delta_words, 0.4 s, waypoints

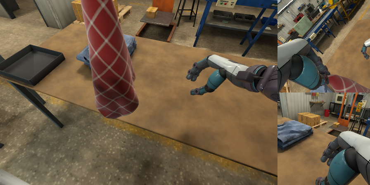R 198 357 325, -43 89 16, 5 -16 99, 42, tips 21 27 153, 30 89 154, 6 89 154. L -95 -3 343, 4 99 17, -75 14 -65, 0, tips 21 -50 154, 31 -62 155, 6 -52 150. Base. Head 20 52. Camera 579, 0 78 62, 100 0 0

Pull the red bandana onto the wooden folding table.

R right 1 up 1 close 1t500500500i500500500m500500500 L right 1 tipaway 0 open 1t506461482i497526487m501504498 B500500500 E498495
